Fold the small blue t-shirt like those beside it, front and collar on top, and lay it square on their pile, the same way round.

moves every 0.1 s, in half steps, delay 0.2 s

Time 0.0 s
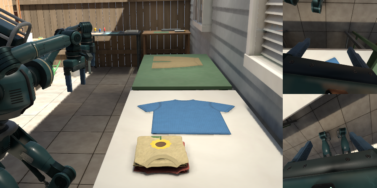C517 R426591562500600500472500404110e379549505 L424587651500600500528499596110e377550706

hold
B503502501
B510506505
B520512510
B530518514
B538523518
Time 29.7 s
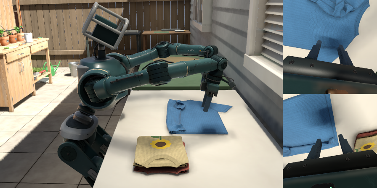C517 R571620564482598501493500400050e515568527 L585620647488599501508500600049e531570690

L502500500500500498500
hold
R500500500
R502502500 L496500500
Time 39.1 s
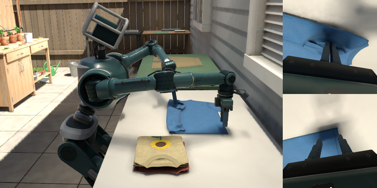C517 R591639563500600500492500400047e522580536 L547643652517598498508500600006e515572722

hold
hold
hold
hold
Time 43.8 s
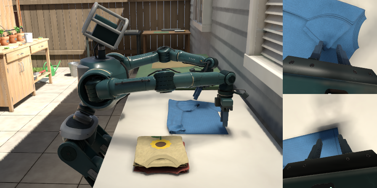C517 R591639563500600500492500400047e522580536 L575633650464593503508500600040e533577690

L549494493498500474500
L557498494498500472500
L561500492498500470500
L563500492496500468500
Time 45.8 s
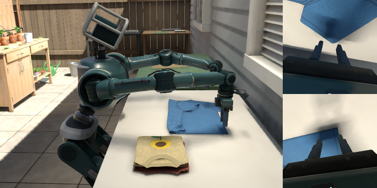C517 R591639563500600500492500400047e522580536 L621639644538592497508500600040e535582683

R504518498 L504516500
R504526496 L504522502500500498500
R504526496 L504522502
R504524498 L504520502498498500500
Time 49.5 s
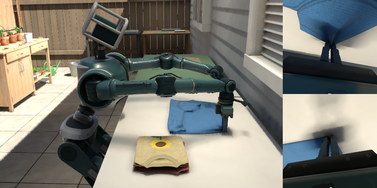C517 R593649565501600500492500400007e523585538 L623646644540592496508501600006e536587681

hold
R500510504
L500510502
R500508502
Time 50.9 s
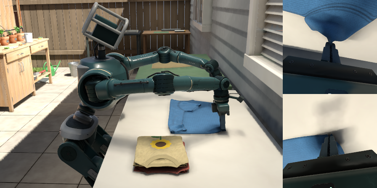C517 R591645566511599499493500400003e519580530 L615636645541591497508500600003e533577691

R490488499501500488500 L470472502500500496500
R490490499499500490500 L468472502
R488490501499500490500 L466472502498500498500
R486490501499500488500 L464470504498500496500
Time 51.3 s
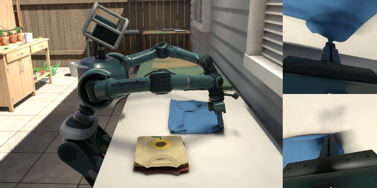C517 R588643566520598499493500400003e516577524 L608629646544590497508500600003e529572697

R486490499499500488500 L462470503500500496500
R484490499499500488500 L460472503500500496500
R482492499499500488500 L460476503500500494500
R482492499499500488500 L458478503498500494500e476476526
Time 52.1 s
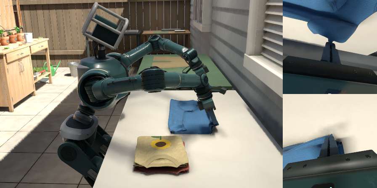C517 R581639566538592497492500400003e509572515 L591619647552585496508500600003e520562710

R488500499499500488500e487490487 L466508502498500494500
R486500499499500488500 L466514504501500492500
R486504499499500488500 L466518504501500492500
R486506499501500488500 L468522504498500494500
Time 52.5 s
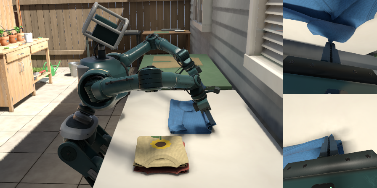C517 R578639566546589497492500400003e506571512 L583620648556583496508500600003e517562715

R488504499499498490500 L468526502498500494500
R488504499499500490500 L468526502500500494500
R488504501499500488500 L468526502501500492500
R488504501499500488500 L470526504499500492500
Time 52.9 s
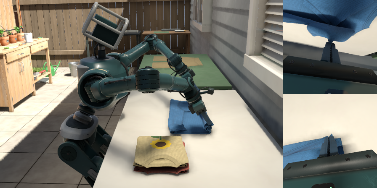C517 R575640565554584496492500400003e504571509 L576625648561579495508500600003e515564718

R488506499499500490500 L470524504498500494500
R488506499499500490500 L470524502500500496500
R488506499499500490500 L472524502500500494500e500504502
R488506499499500490500 L472524502500500494500
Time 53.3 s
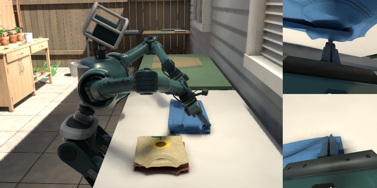C517 R573641565561579496493500400003e502573507 L569631649565576495508500600003e514566721

R490506499499500490500 L474522502500500494500
R490506499501500490500 L474524502500500496500
R490508499501500490500 L474526502498500496500
R490508499499500492500 L476524502498500496500
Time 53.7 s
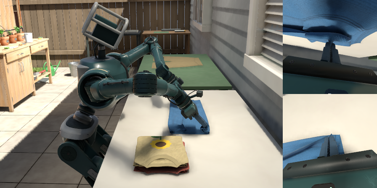C517 R570642565566575495492500400003e502574506 L564635649568573495508500600003e515567721

R494504500498500496500 L486514501500500498500
hold
hold
hold
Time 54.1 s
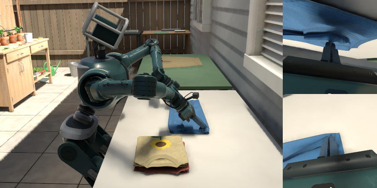C517 R569643565570572495493500400003e501576505 L560639650570572494508500600003e516571721

L500500500
hold
R500500500500500498500 L498500500500500498500
R498500500 L494500502500500496500
R494498500500500496500 L488500501500500496500
R492498499498500496500 L486498501498500496500
R492498499498500496500 L484498501498500494500
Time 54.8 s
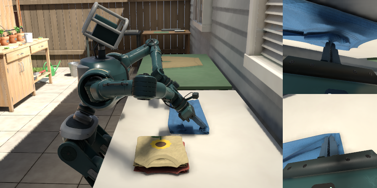C517 R568643565571571495492501400003e501576504 L559639650571570494508500600003e516571722

R494498500500500494500 L484498503500498494500
R494498500500500494500e498496500 L486498501500498494500
R494498502e500494502 L488498499500500494500
R496498502498500498500 L492500501
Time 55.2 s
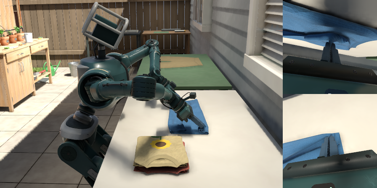C517 R567643565573568495492501400003e500577504 L556639650574567494508500600003e516572722

L496500502
hold
L500500500
hold
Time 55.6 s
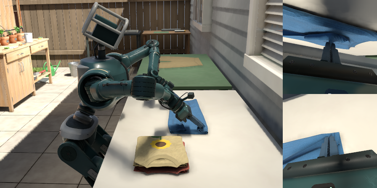C517 R566642565574567494492500400003e500577504 L554639650575565494508500600003e516572722

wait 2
R508496499500500504500 L516482499500500502500
R514492499500500506500 L534464496500500506500
R518490499501500508500 L540458497499500508500
R518492499501500508500 L540462497500500506500e488474499
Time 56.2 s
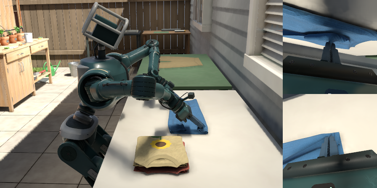C517 R567642565573568494492500400003e500575504 L557636650575566494508500600003e514570722

R518492499499500508500 L542466497500500506500e492476493
R516494499500500506500 L544468497502500506500
R516496499500500506500 L542472497502502506500
R518496499501500508500 L542476495500502504500
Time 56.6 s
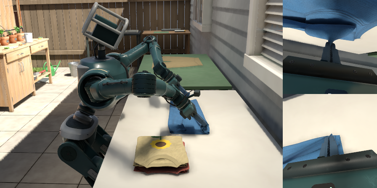C517 R571640565569572495492500400003e501573506 L566628649571571494507500600003e513565722

R520496499501500508500 L544484497500500504500
R518498499500500506500 L546492497500500506500
R518500501500500506500 L548498495500500506500
R522502499499500508500 L554500496502500506500
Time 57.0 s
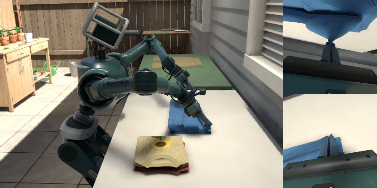C517 R575639565565576495492500400003e502572508 L575623648567574494508500600003e514563719

R524502498499500508500 L558500496502500506500
R524502500502500506500 L560502496500500506500e520500469
R524504502502500506500 L563502494500500506500
R522504501502500506500 L558500496502500506500
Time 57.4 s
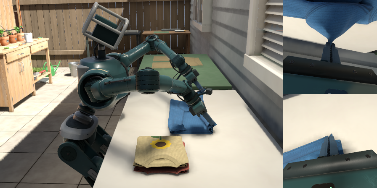C517 R580640565560579495492500400003e505572510 L588623647563577495508500600003e518564713

R520502501500500506500 L550500497502500506500
R516502499500500506500 L540502497500500504500
R510502499 L524502498
L510500499
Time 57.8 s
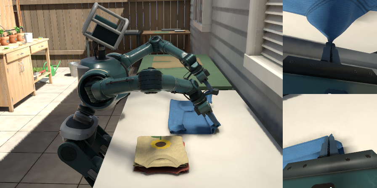C517 R585640565557582496492500400003e507573513 L600623646559580495508500600003e523566707

R496498500500500498500e498492500 L496498500500500498500
R492498499498500496500 L486498501500500496500
R490498499498500494500 L478498503499500492500
R488498501501500492500 L472498502499500490500
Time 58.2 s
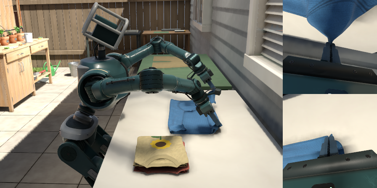C517 R585640565557582496492500400003e507572513 L601623646560580495508500600003e523565707

R484496501499500492500 L466498504499500490500
R482496499499500490500 L464500504499500490500
R482496499499500490500 L462500503499500488500
R482498499499500490500 L462498503501500488500
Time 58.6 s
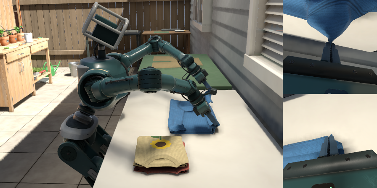C517 R582640565562579495492500400003e505572511 L595623647566575494508501600003e519565713

R484498499499500492500 L464500504501500488500
R484500499499498492500 L466502504499498488500
R486500501501500492500 L468502502499500490500e489498511
R486500501500500494500 L470506502499500490500
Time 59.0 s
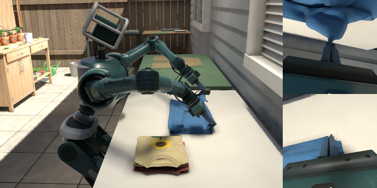C517 R578639565567574495492500400003e503572508 L586623647573568494508500600003e517565717

R486502501498500494500 L472512502499500490500
R486502501498500494500 L470518504499500490500
R486504499500500494500 L470522504501500490500
R486506499500500494500 L470524502501500490500
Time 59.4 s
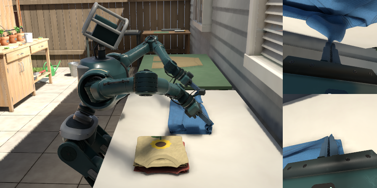C517 R575639565571570494492500400003e502574506 L580625648578562493508501600003e515567720

R486506499498500494500 L472528502499500490500
R486506501498500494500 L470530502499500490500
R486506501498500494500 L470532502499500490500
R486506501500500494500 L472532502499498490500
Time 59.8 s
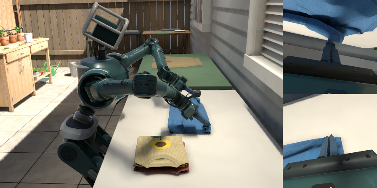C517 R572640565574567494492500400003e501575505 L574630649582556493508500600003e516570721

L482520501
R498502498 L494508500500500498500
L500500500
hold
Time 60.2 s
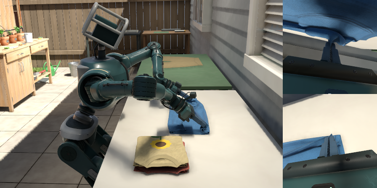C517 R570641565576564494492501400003e501577504 L568636649586550493508501600003e518576720

hold
L500500500
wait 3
R498500500498500498500 L494502500
R496500500 L488502501502500502500
R496500500498500498500 L484502501
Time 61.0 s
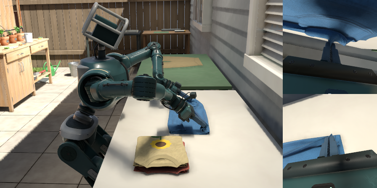C517 R570641565577564494492500400003e501577504 L568636649586550493508501600003e518576720

R496500500498500496500 L482502503502500504500e498492498
R496500500 L482504503e498492500
R496500500500500498500 L486502501
L492502499500500502500
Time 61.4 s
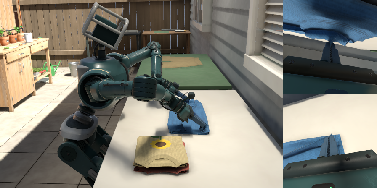C517 R569641565578562493492499400003e501577504 L564636649585552493508500600003e518575720

hold
hold
hold
L498498496
L497496492
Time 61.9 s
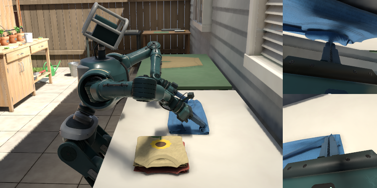C517 R568641565578562494492500400003e501578504 L563637649584553493508500600003e518575720

L495498490502500502500
R500500500500500500512 L493498491502500502512
R498500498 L496498496500500502500
R498500496500500500523 L498500500500500502519
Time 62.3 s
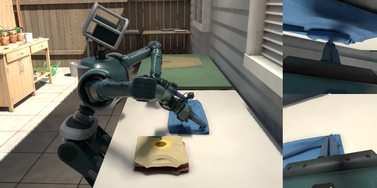C517 R568642565578562494492500400006e501578504 L562636647584554494508499600009e519574718

R500498496 L500500500
R500498496500500500514e498492500 L498498500500500500513
R498498496
R496496498500500502504 L498498500500500502505
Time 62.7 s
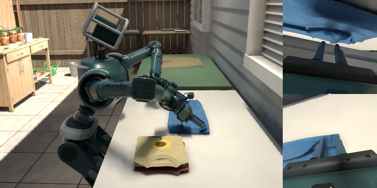C517 R568641564578562493492500400037e500577503 L561636647584555494508499600037e519574718

R496496498 L500496500500500504500
R496494498500500502500 L500492500500500504500
R494488498502500506500 L498486502502500506500
R492480497501500508504 L498480500501500510503
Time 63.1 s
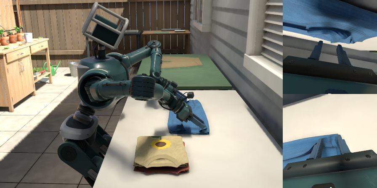C517 R567640563577563493492500400041e499576503 L561635647582557494508500600042e518573719

R488474499501500510500 L498474500501500514500
R484472501501500512500 L500470500501500516500
R482474501501500514500 L500470498501500516500
R480474499501500514500 L502468498501500518500
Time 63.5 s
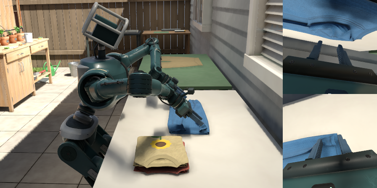C517 R565635563572569494492500400045e496572502 L561630647576564494508500600045e515568721

R476474496501500514500 L504468496503500520500
R474474498501500516500 L505468492503500520500
R472472498501500518500 L507466488503500522500
R472474498501500518500 L507468488503500522500
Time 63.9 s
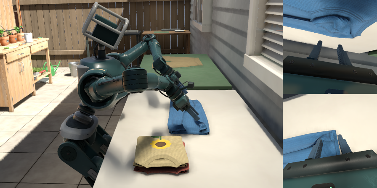C517 R560630563565576495492500400045e493568501 L561623647567574495508499600045e512563721

R480484499 L505480492501500514500
R494494498500500504500
L500500500
hold
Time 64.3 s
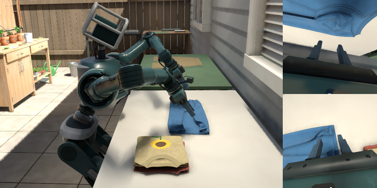C517 R555625562557582495492500400045e489565500 L562618645557582496508499600045e512559718

R504502500500500502496 L502502500
R522506501501500508500 L510512499499500508500
R542510503503500516496e526492524 L520522495501500518497
R548512503503500520500 L524524496501500520500
